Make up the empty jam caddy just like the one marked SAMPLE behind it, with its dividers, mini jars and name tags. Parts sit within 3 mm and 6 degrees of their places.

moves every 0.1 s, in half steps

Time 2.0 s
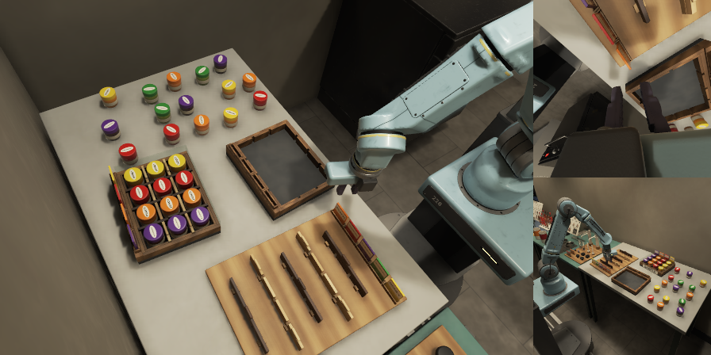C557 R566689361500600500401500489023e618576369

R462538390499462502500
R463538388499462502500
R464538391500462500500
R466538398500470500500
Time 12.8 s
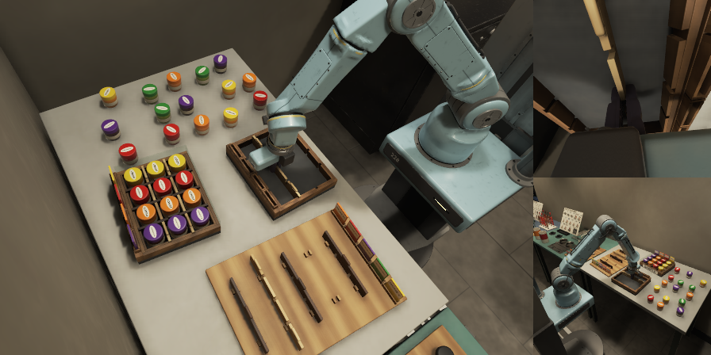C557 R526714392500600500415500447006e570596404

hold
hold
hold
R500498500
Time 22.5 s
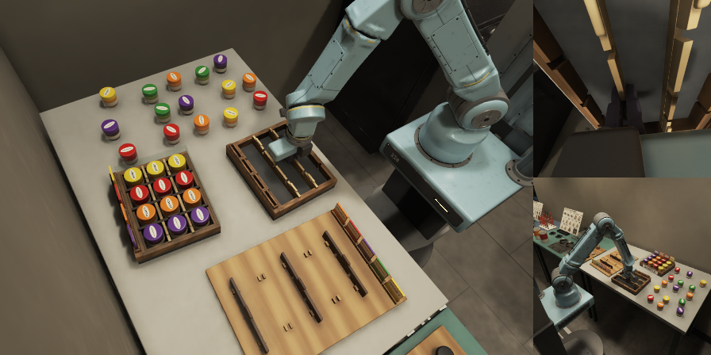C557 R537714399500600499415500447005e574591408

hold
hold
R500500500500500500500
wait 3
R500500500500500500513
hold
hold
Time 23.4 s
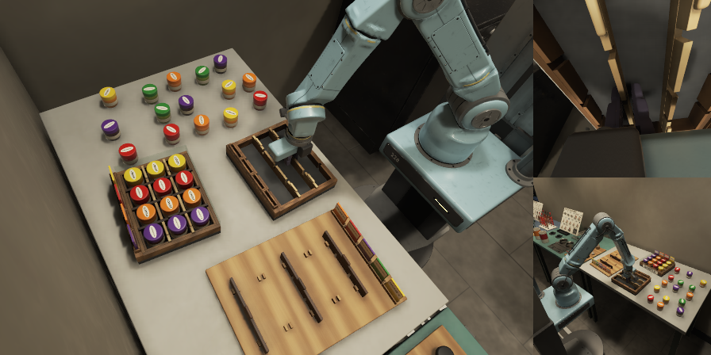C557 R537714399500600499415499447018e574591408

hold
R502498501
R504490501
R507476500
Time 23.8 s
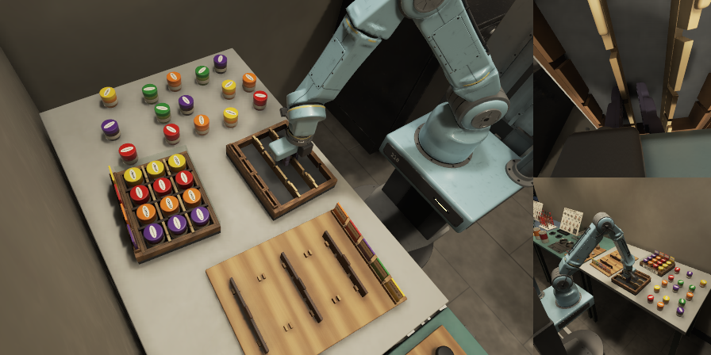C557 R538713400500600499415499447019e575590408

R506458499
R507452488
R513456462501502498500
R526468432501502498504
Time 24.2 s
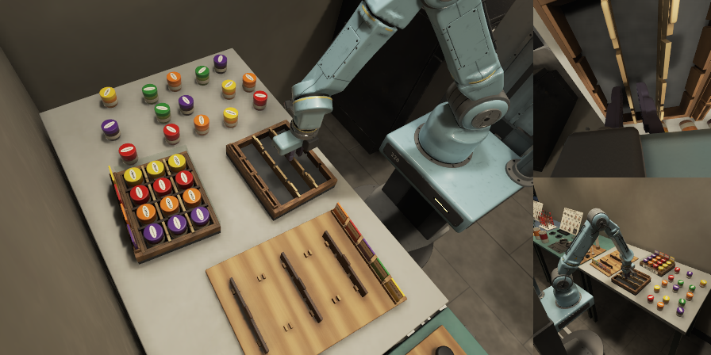C557 R540704396500600499415500448019e582585407

R535480406500502500500
R541488391500504500500
R544494383
R545498382500504500500
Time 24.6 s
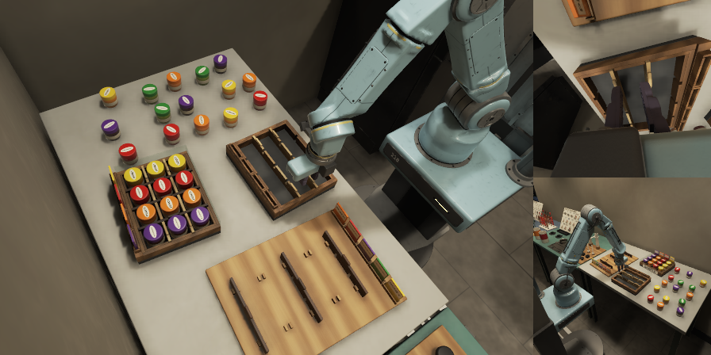C557 R547701377500600500414500449023e588582394

R545500382500504500500
R544504383500504500500
R544508383e527514423
R543510388500504500500
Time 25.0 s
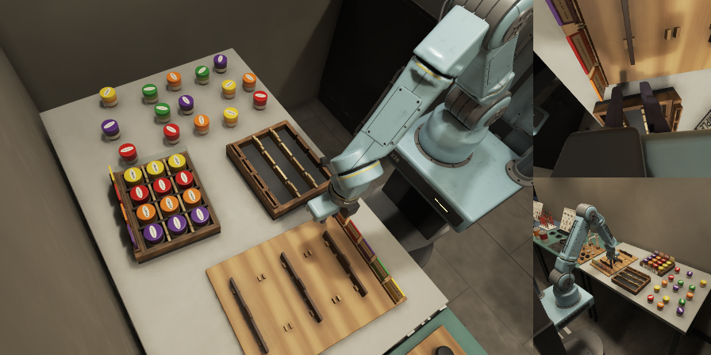C557 R556702352500600500412500452023e594584378

R540512400
R531512418
R519512447
R511510471
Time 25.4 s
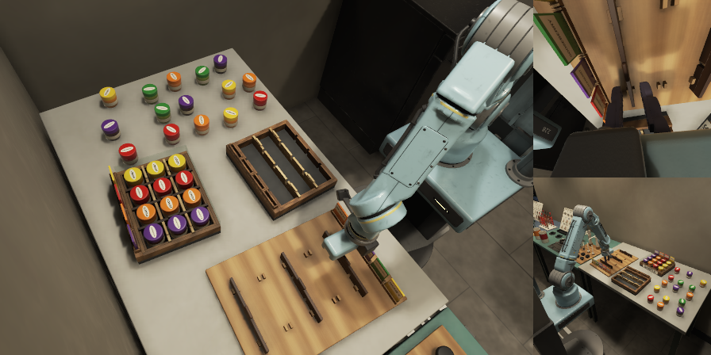C557 R564704331500600500412500453023e597588366

R504506488
R501502496
hold
hold
R500500500
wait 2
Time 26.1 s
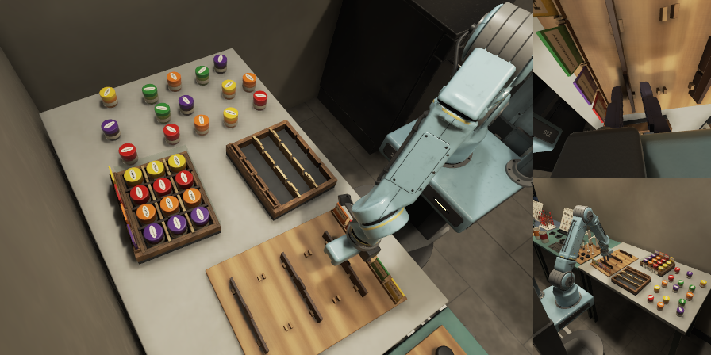C557 R564705329500600500412500453023e597589365

R497508500500502500500
R494518501
R496536502
R499548502
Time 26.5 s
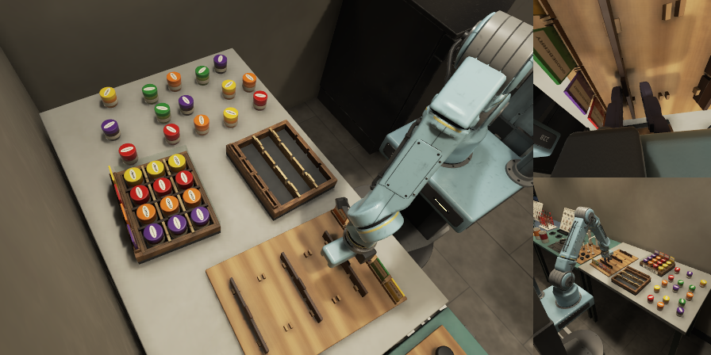C557 R564709329500600500411500454023e595591363

R498538499
R495518496
hold
R498502499
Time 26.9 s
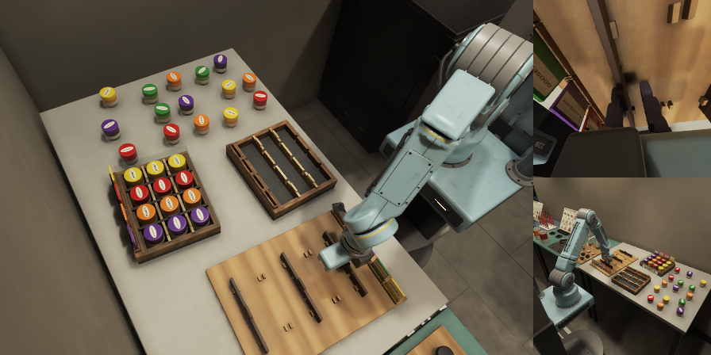C557 R563715329500600500411500454023e593595361

R500500500500500500477
hold
R500500500
hold
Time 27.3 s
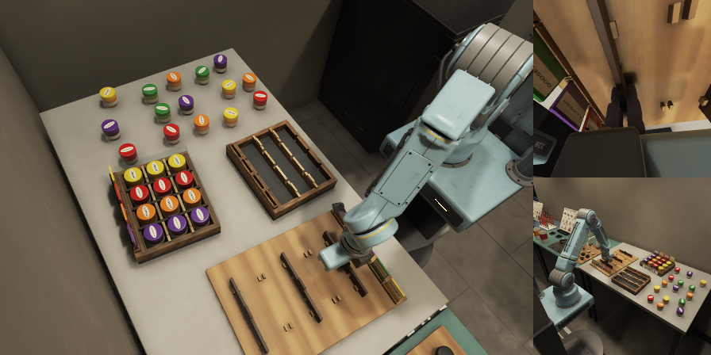C557 R563715329500600500411500454005e593595361

hold
hold
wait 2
R500488500
R500472500
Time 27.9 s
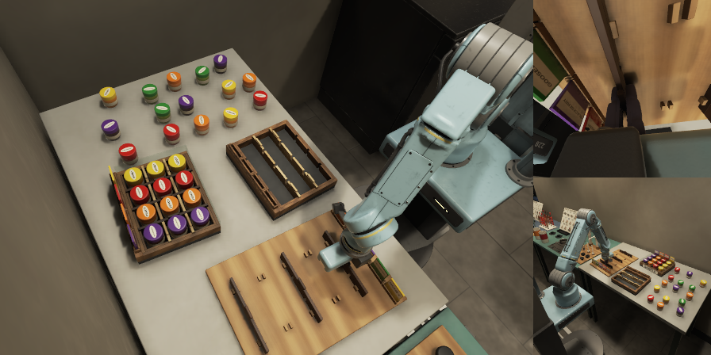C557 R563714329500600500411500454005e593594361

R500458500
R499454504500502500500
R493460520500516500500
R483470540502532501500
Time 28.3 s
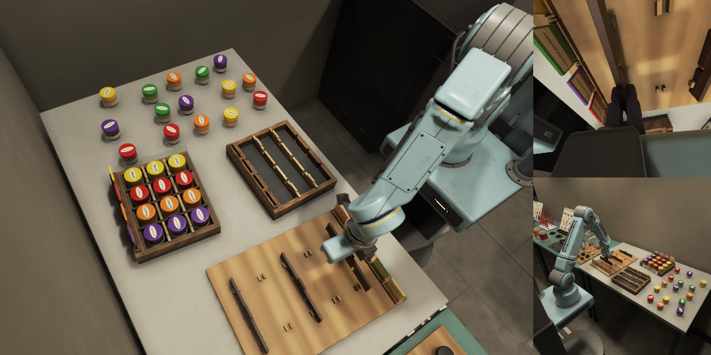C557 R563705331499600500409500458005e597589366

R469476565503554502500
R462476584505572504500
R457476598505582506500
R455478604507588508500e515484514
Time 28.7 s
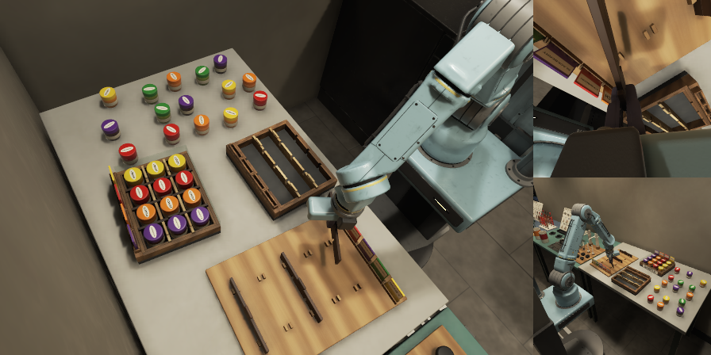C557 R555699348497600504400497507005e599584372

R454482605506588509500e510488510
R454484605504588511500e503492510
R455488601503584512500
R457494595502578511500
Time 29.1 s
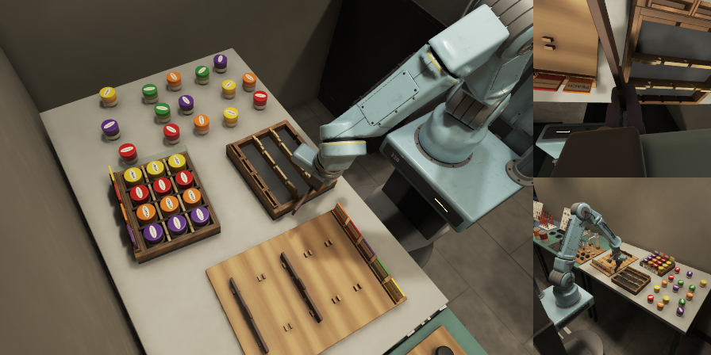C557 R546696370494599509425489566005e600582374

R465502581501556508500
R473508563502532504500
R485512534502512501500
R493516512
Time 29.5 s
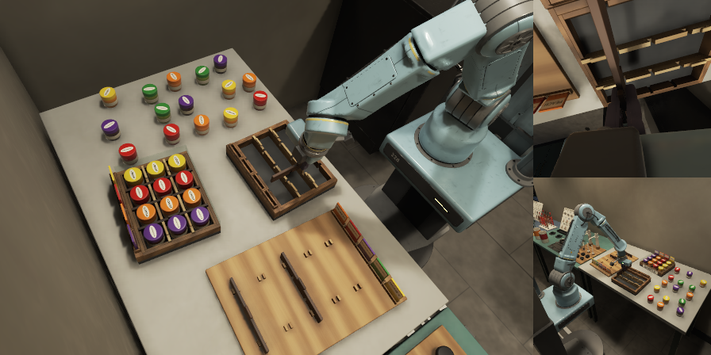C557 R540697384493599512448486584005e595584376

R499512502
R500506500
R500502500
R500502500
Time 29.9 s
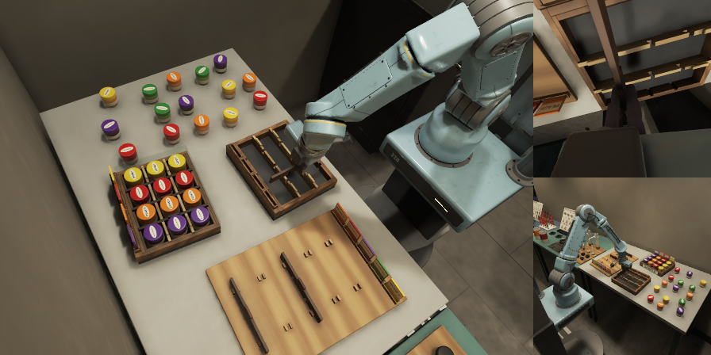C557 R540699384493599512448486584005e594585376

hold
hold
hold
R502516501502502501500
R502532501
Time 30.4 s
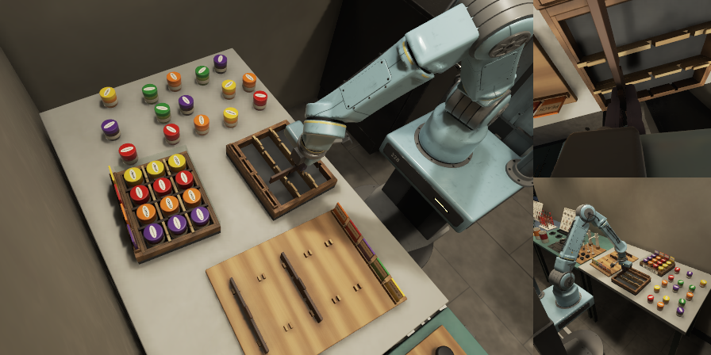C557 R540700384493599513448486584005e593585376

R502536501
R502528501
R500518500
R501510498
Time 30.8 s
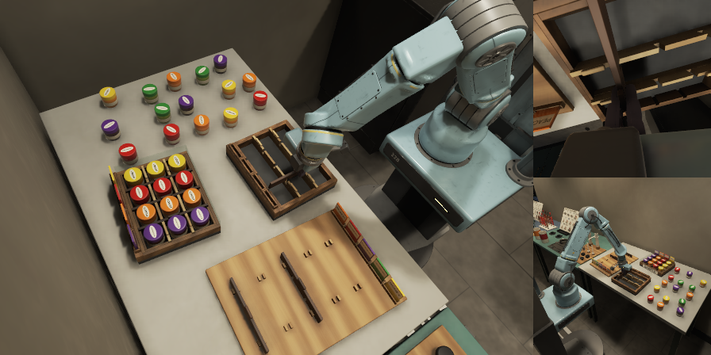C557 R540707384493599513448485584005e590589374

R502504497
R504502495
hold
R501502498
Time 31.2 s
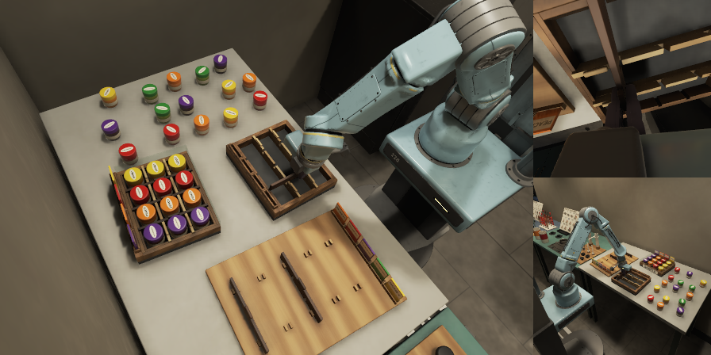C557 R540707383493599513448485584005e590589374

R498502503
R495504506
R496504505
R499506502
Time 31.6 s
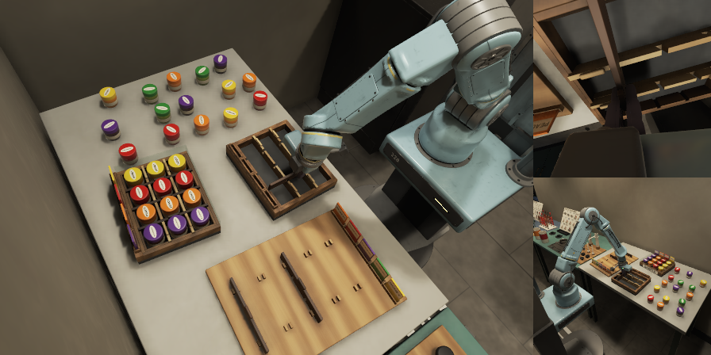C557 R540708384493599513448485584005e589590374

hold
R501504498
R502504497
R504506495498500499500
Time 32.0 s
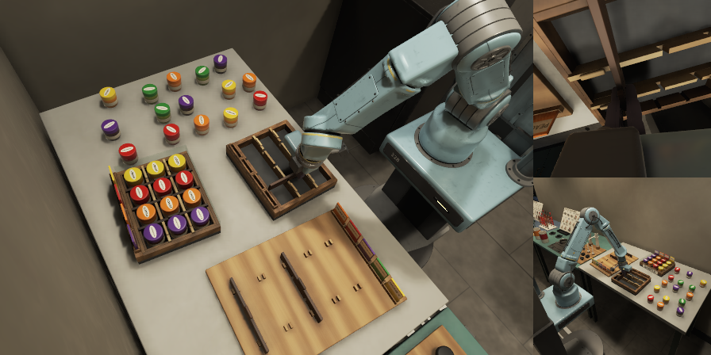C557 R540708384492599513448485584005e589590374

R505506496495500496500
R504504498490500493500
R506504499487500490500
R504502501484502491500
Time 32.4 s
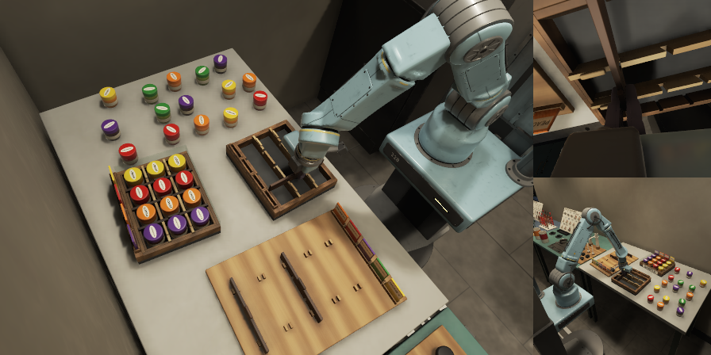C557 R540709384496600507447492585005e586589379

R503502500488502493500
R503502500494500495500
R503502500497500498500
hold
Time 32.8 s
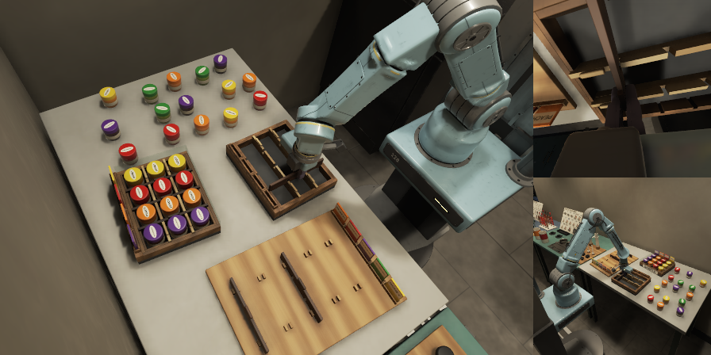C557 R540709384499600501447498585005e584589384

R503502500
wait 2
R503506500
R503508500
R501508498
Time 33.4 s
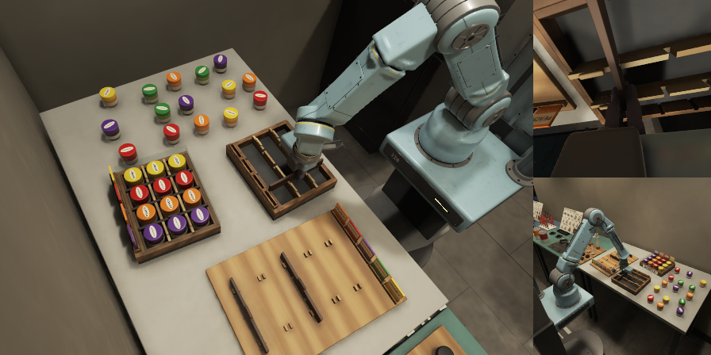C557 R540710384499600501447499585005e583589384

R500506497
R498504496
R498504496
hold
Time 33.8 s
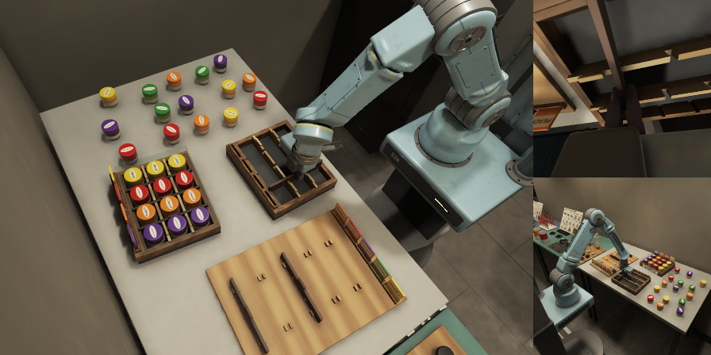C557 R540711384500600501447499585005e582590383

hold
R501504498
R503504500
hold
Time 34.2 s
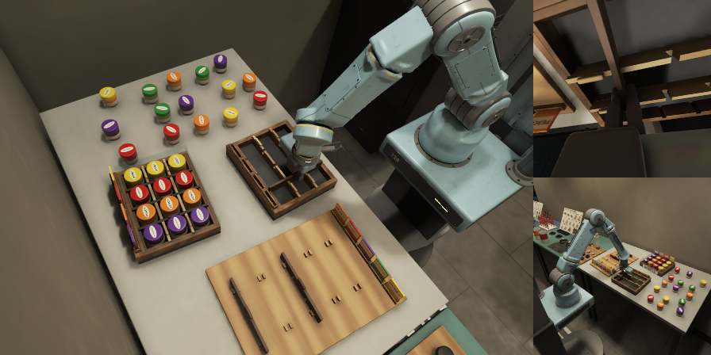C557 R540711384499600501447499585005e582590384

R503502500
hold
hold
hold
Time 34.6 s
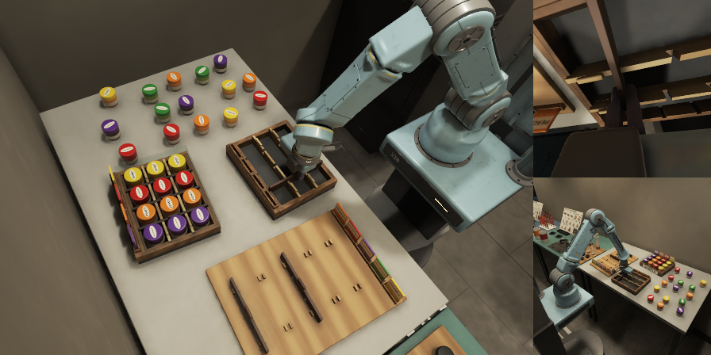C557 R540711384499600501447499585005e582590384

R500506500
R500510500
R500514500
R500512500
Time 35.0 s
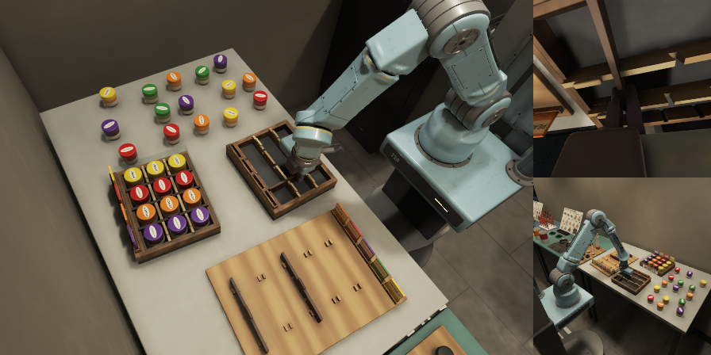C557 R540714384500600501447499585005e581591384

R500510500
R500506500
R500506500
hold
hold
R500500500
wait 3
R500500500500500500513
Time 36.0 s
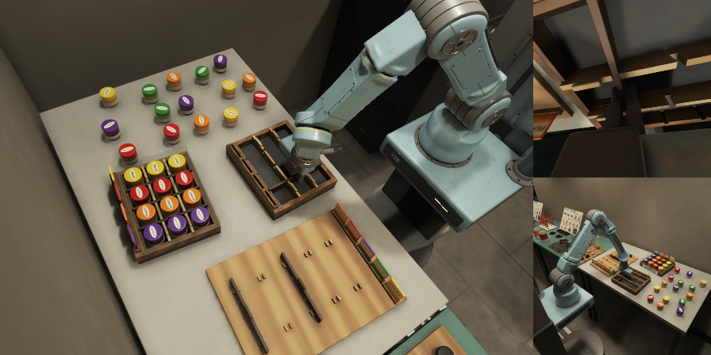C557 R540714384500600501447499585005e580592384

hold
hold
hold
R500498500
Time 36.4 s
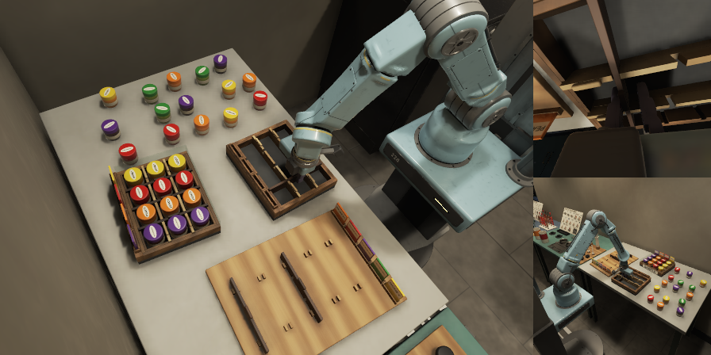C557 R540714384500600501447499585019e580592384

R501492498
R502478497
R502458497
R500446493500496500500
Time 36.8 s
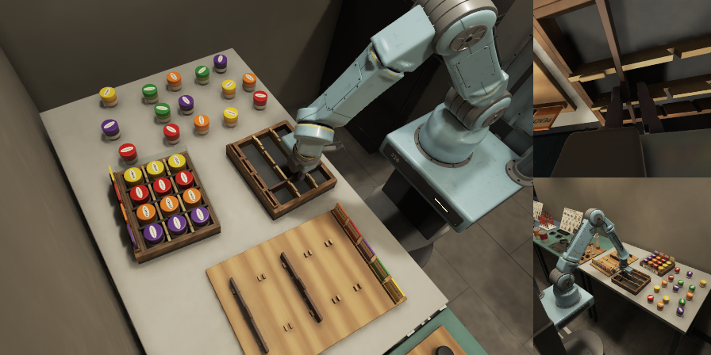C557 R541711384500600501448499585019e584589384

R499450477500486500500
R499462452498468499504
R498476419498446499500
R496486395500428500500
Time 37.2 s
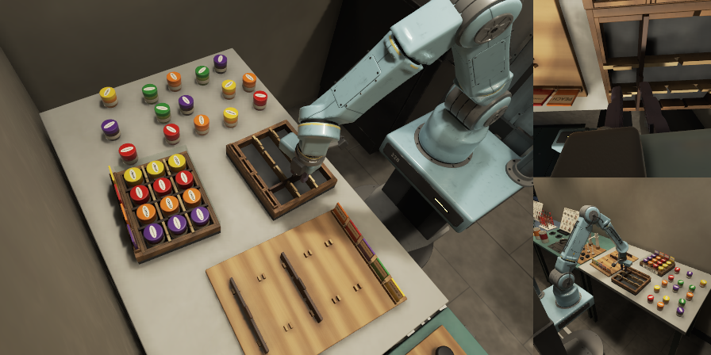C557 R540701376500600500434500575023e589585382

R497496383500422500500
R495500379500420500500
R496504378500418500500
R497508376498418499500
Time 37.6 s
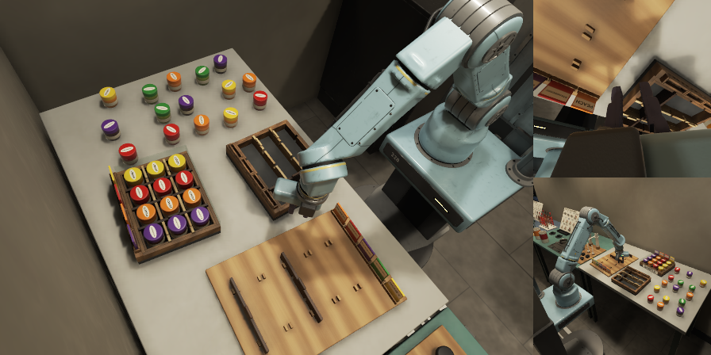C557 R539700348500600501402500518023e588590374

R498510379498418499500
R496512388499424502500
R496516398499436502500
R496518418497456500500
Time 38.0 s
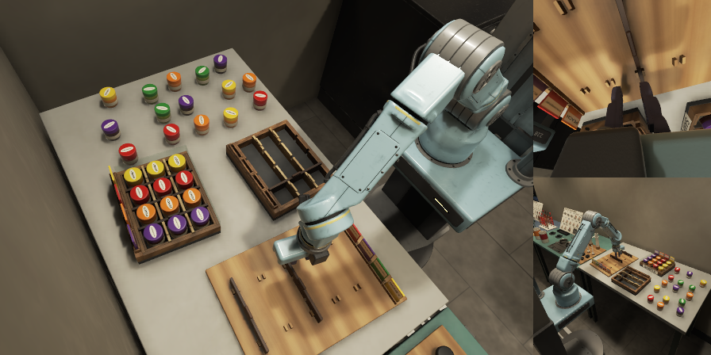C557 R538702326500600500406500467023e584599366

R498514449498480499500
R499510474
R500506487
R499504494
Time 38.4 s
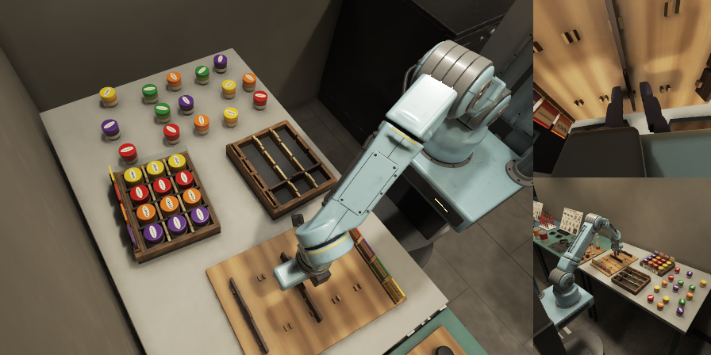C557 R538705316500600500411500454023e582604362

hold
R500500500
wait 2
R500506500502498501500
R498514499e503506490
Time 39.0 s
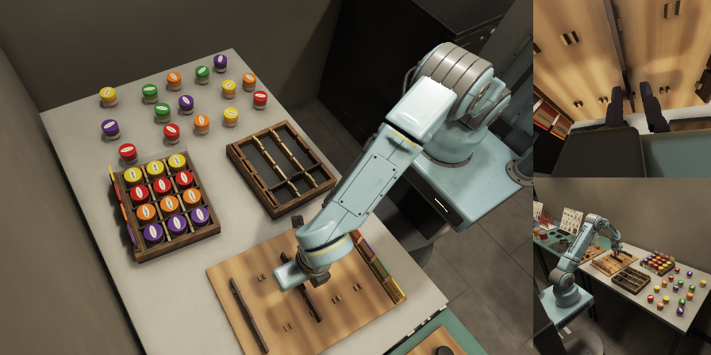C557 R538706315500600500412500453023e582604361

R498532499e496516485
R499546502
R497540500
R497520498
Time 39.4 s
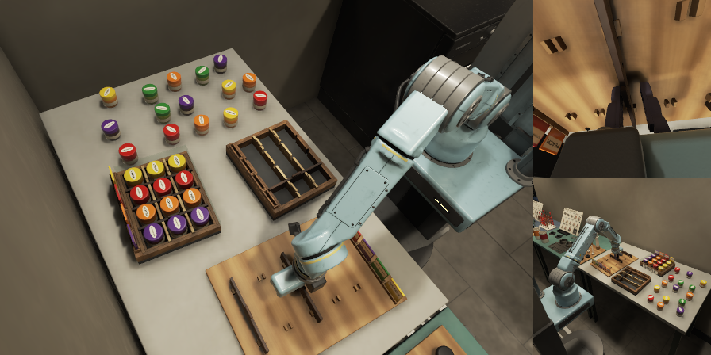C557 R537713315500600500412500453023e580608358

R497506498499500502500
hold
hold
R500500500500500500477
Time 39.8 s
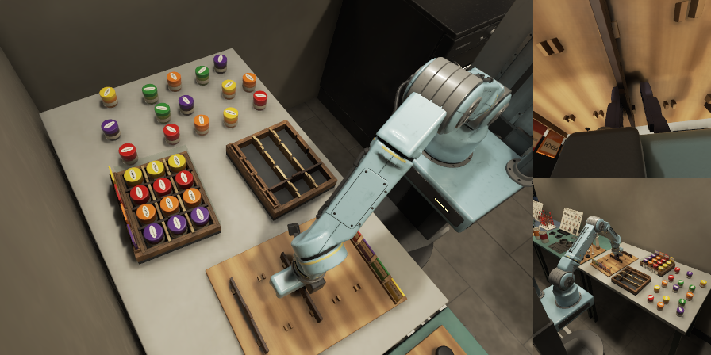C557 R537714315499600500412499453023e580609358

hold
hold
hold
hold
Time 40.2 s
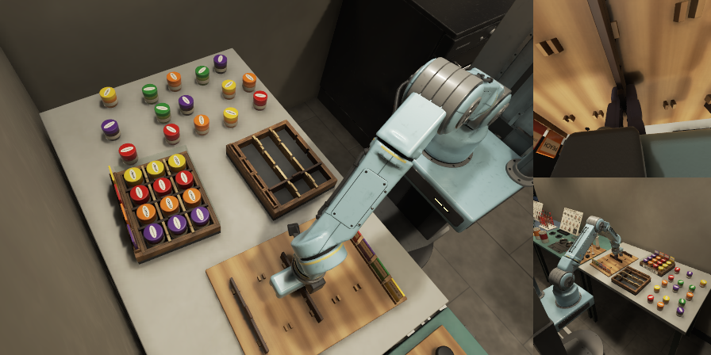C557 R537714315499600500412499453005e580609358

hold
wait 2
R502488501
R502474501
R499460504500502500500
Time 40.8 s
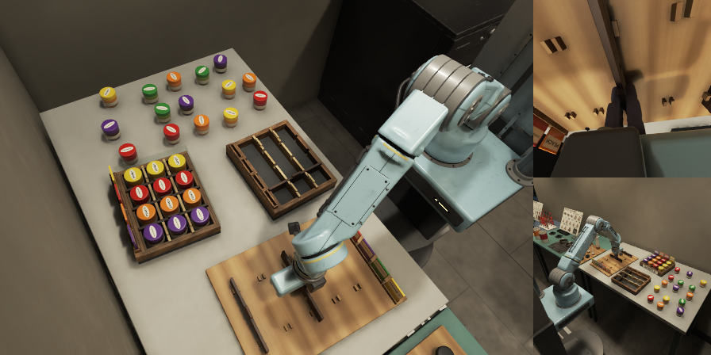C557 R537712315499600500412499453005e581608359

R499454512500506500500
R499454539502522501500
R496460569503540502500
R492466594505554504500
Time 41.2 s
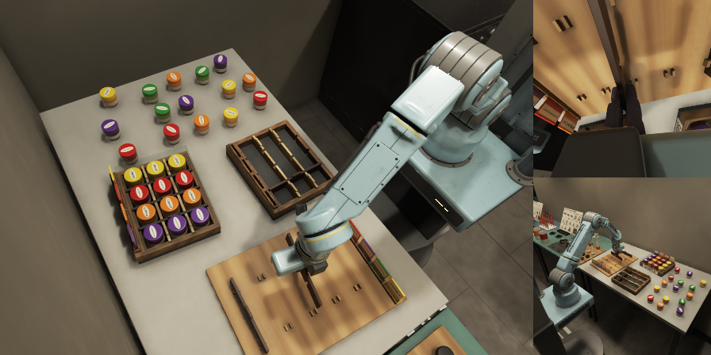C557 R536702323498600501405499468005e585599364

R492474611505562504500
R492478618505566504500
R492482618504568505500
R491486620505568506500
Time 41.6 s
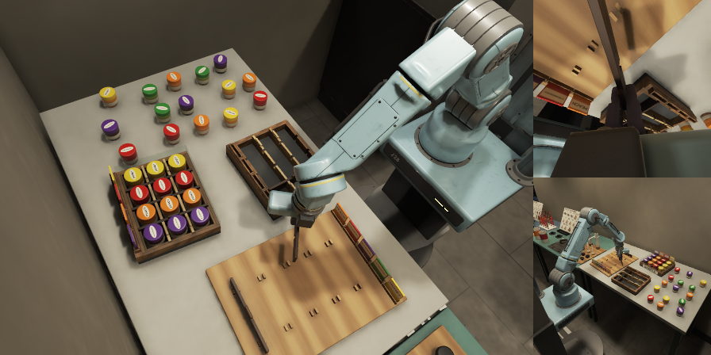C557 R535698345497600505401496510005e589590373

R493488620504568508500
R492490621504568508500
R492492621501568508500e509484524
R490498617501566508500
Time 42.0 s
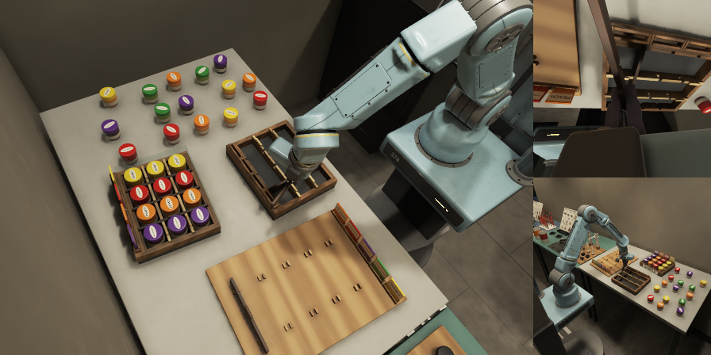C557 R534695374494599509423490563005e592585379

R492502611503562510500
R494508592502542507500
R496512569500518503500
R497516538
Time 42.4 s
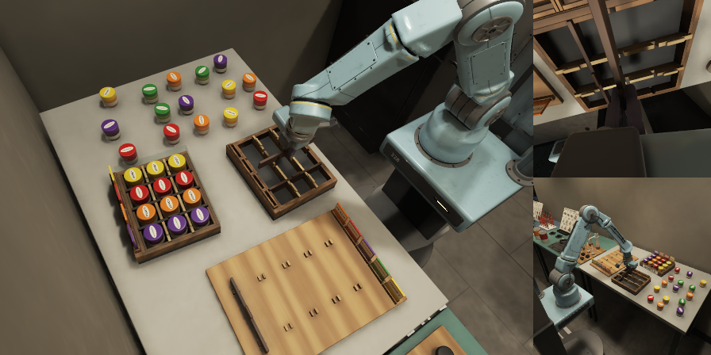C557 R532696394493599512447486584005e589584384

R499516514
R500512500
hold
R500502500
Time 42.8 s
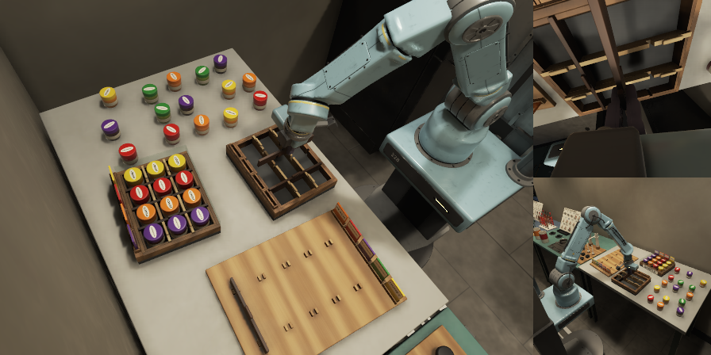C557 R532699396493599512447486584005e588585385

hold
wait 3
R501516498500502500500
R501530498
R501534498
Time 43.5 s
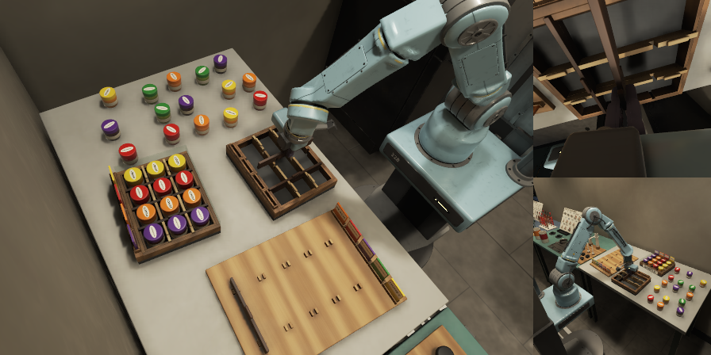C557 R533701396493599512448486584005e586587384

R500526500
R502518501
R501512498502500501500
R502506497
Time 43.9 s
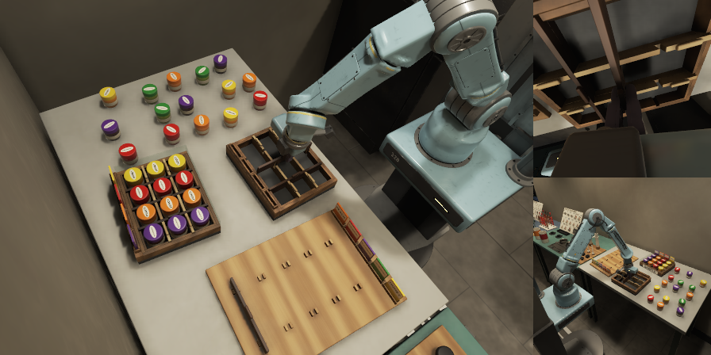C557 R533707396493599512448486584005e583590383

R504502495
hold
R501502498
R499504502
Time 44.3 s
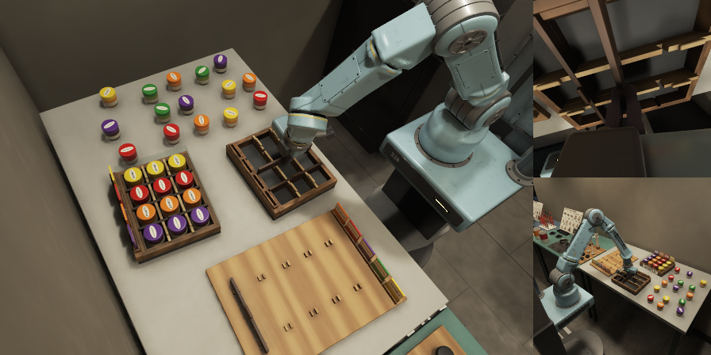C557 R533707395492599513448485584005e583590383

R498504503
R496504505
R498504503
R500506500
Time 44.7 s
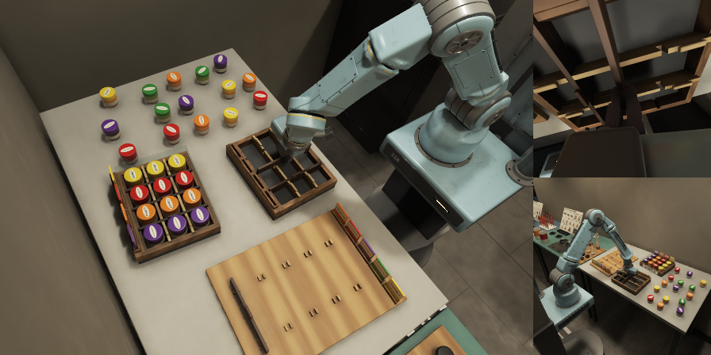C557 R532708396492599513448485584005e582590383

R502506497
R504506495
R505506494498500499500
R504506495494500495500
